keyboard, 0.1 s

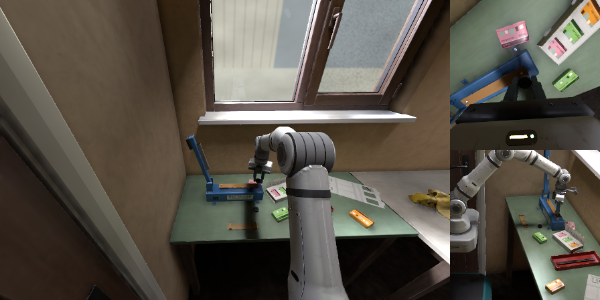R 181 558 618, 0 100 -2, 92 -1 -39, 26. Camera 688, 0 51 86, 100 0 0

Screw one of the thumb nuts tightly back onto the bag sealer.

> f5 w2 q1 x3
